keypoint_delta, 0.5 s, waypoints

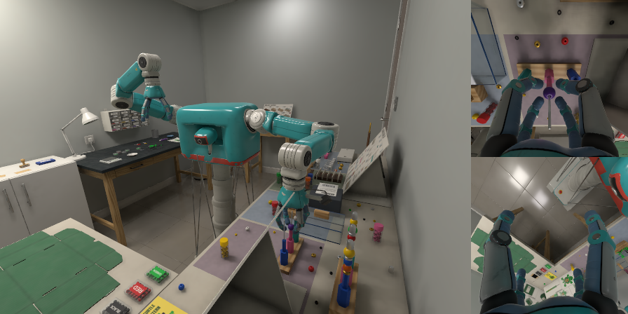R -338 99 957, 0 100 0, 85 0 -53, 126, tips 0 -73 123, 72 0 123, 0 72 123, -72 0 123. L 147 392 563, -2 100 0, 24 0 -97, 31, tips 0 22 123, 22 0 123, 0 -22 123, -22 0 123. Base. Camera 496, -1 29 96, 100 5 0

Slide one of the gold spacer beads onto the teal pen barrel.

R500500500 L500418500501500495499500504t500500500i500500500m500500500r501500500 B500500500
